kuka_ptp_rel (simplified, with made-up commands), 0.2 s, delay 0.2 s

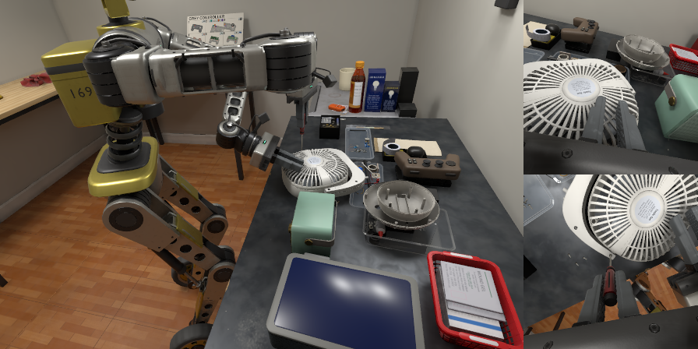R joints 90 21 -96 89 -88 85 110, 456 -54 905, -2 0 -100, -68 -73 1, 14. L joints 67 -5 -116 97 -7 -76 -75, 401 -174 839, 80 -46 -38, -50 -87 0, 15. Torso joints 388. Base. Camera 184 -796 1271, 15 81 -57, 97 -24 -8

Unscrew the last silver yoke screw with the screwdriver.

R: PTP_REL {A1 -0.34, A2 0.12, A3 -0.10, A4 -0.10, A5 -0.12, A6 -0.21, A7 13.33}
R: GRIP(0.5)
L: PTP_REL {A1 -0.01, A2 -0.04, A3 0.00, A4 -0.09, A5 0.03, A6 0.06, A7 -0.01}
L: GRIP(15.5)
